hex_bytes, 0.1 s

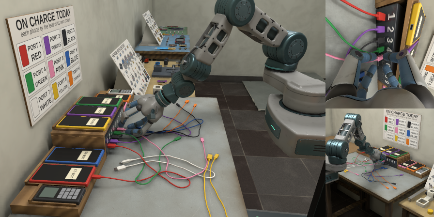R -131 478 876, -77 64 6, -39 -54 74, 31, tips 0 -25 157, 26 0 158, 0 25 158, -25 0 158. Base. Camera 530, 0 42 91, 100 0 0

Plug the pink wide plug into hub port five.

800800800800800800DC180080F8007F08008008007EF800811800800800800800
